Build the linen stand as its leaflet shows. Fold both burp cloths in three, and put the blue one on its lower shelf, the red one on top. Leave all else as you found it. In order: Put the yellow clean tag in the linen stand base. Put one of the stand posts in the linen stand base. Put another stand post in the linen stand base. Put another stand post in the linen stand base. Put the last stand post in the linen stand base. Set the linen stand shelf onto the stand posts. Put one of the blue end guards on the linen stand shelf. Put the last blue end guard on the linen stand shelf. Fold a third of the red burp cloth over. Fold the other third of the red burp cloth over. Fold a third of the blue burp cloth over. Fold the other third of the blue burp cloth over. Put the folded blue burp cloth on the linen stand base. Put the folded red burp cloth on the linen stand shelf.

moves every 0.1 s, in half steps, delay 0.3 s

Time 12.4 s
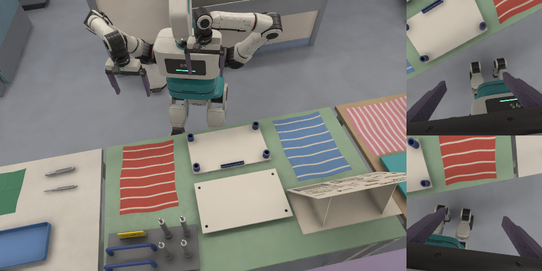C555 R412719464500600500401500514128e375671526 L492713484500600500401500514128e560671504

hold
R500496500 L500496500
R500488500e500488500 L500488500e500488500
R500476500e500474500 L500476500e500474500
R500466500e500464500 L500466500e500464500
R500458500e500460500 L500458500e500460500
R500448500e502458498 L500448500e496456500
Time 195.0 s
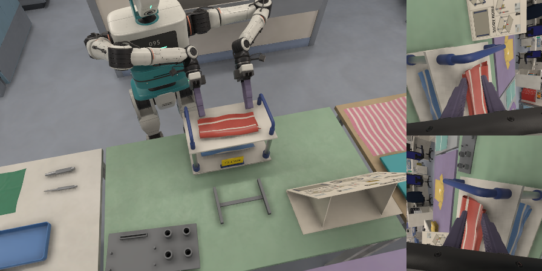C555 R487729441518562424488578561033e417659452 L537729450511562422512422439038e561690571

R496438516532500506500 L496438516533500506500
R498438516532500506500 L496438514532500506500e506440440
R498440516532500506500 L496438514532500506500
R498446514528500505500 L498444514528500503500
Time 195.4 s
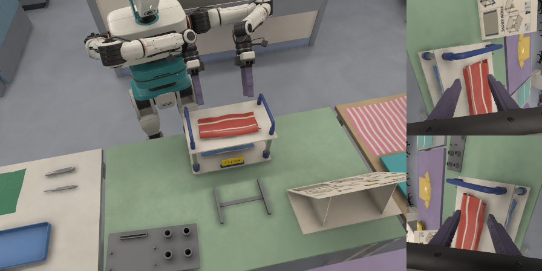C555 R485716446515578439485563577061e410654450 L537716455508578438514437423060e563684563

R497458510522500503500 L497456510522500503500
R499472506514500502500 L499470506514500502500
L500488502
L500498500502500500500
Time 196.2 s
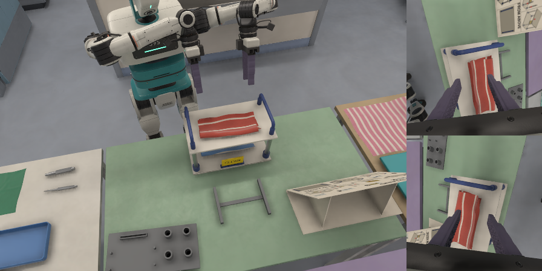C555 R485702449512591459483542589061e408652450 L536703458504591458516458411060e562670550

hold
hold
hold
hold
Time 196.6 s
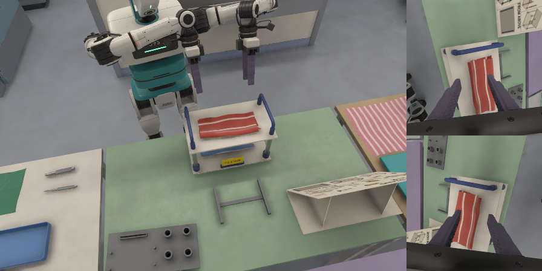C555 R485702449512590459483542589061e408652450 L536703458504591458516458411060e562670550

hold
hold
hold
hold
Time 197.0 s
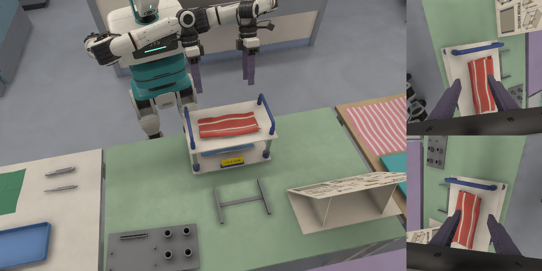C555 R485702449512590459483543589061e408652450 L536703458504591458516458411060e562670550

done
